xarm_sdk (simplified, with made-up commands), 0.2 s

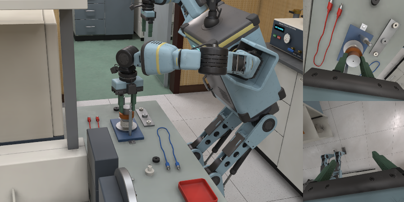R 305 -421 215, 0 0 -100, 0 -100 0, 110. L 585 259 96, 1 0 -100, -98 -17 -1, 38. Base. Camera 901 1500 716, -29 -86 -42, -95 30 4
right.set_servo_cartesian([305.0, -421.1, 215.0, -179.9, -0.1, -0.1])
right.set_gripper_position(850)
left.set_servo_cartesian([584.6, 258.9, 95.8, -179.5, 0.1, -80.0])
left.set_gripper_position(292)
base.move(0.0, 0.0, 0.0)

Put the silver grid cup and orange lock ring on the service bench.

left.set_servo_cartesian([584.5, 258.8, 95.6, -179.6, 0.1, -80.1])
left.set_gripper_position(222)
base.move(-0.1, 0.1, 0.0)
